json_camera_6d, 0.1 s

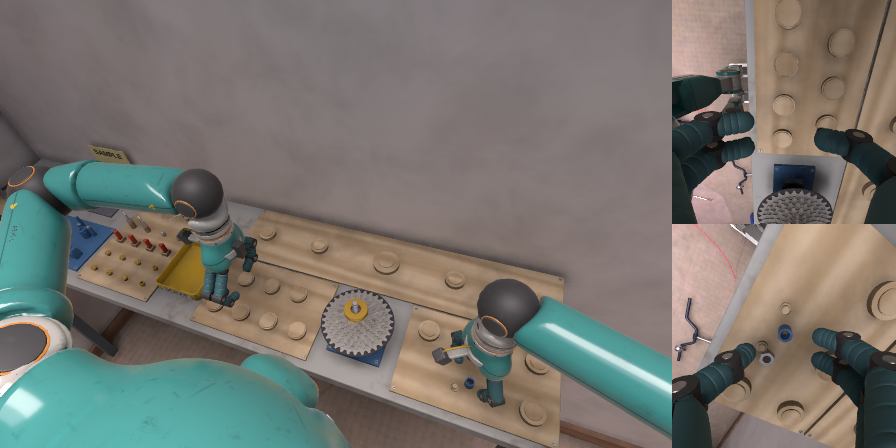R 234 254 668, 9 64 76, -23 -73 64, 48, tips 0 -33 146, 12 32 147, -12 32 147. L -181 112 746, 8 67 74, 37 -71 60, 45, tips 0 32 130, 12 -30 131, -12 -31 131. Base. Camera 749, -10 -66 -74
{"right": {"position": [0.234, 0.254, 0.668], "rotation": [-0.968, 0.234, -0.085, -0.233, -0.733, 0.639], "gripper": 0.048, "thumb": [0.000, -0.033, 0.146], "index": [0.012, 0.032, 0.147], "middle": [-0.012, 0.032, 0.147]}, "left": {"position": [-0.181, 0.112, 0.746], "rotation": [-0.927, -0.224, 0.302, 0.367, -0.712, 0.599], "gripper": 0.045, "thumb": [0.000, 0.032, 0.130], "index": [0.012, -0.030, 0.131], "middle": [-0.012, -0.031, 0.131]}, "base": [0.000, 0.000, 0.000]}

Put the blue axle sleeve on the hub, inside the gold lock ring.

{"right": {"position": [0.235, 0.258, 0.673], "rotation": [-0.969, 0.234, -0.084, -0.232, -0.733, 0.640], "gripper": 0.029, "thumb": [0.000, -0.024, 0.146], "index": [0.012, 0.023, 0.147], "middle": [-0.012, 0.023, 0.147]}, "left": {"position": [-0.181, 0.112, 0.746], "rotation": [-0.927, -0.224, 0.302, 0.367, -0.712, 0.599], "gripper": 0.046, "thumb": [0.000, 0.033, 0.130], "index": [0.012, -0.031, 0.131], "middle": [-0.012, -0.031, 0.131]}, "base": [0.000, 0.000, 0.000]}
